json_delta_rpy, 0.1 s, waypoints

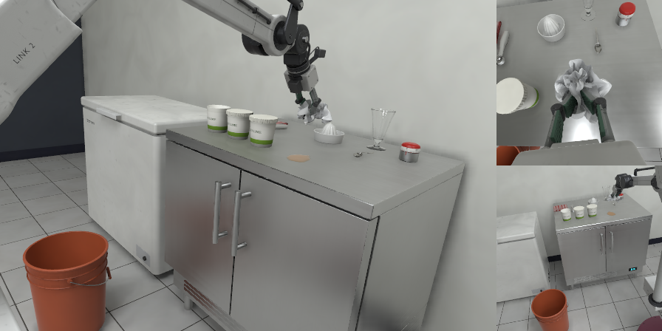R 994 102 1029, 60 6 -80, 10 -99 0, 4. Base. Camera 77 -548 1179, 68 67 -29, 72 -69 8

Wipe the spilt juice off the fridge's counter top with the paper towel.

{"arm": {"position": {"x": -5.3, "y": 23.6, "z": 2.0}, "rotation": {"roll": 0.0, "pitch": -0.1, "yaw": 1.6}, "grip": 0.05}, "base": {"forward": 0.0, "left": 0.4, "turn_left": 0.0}}
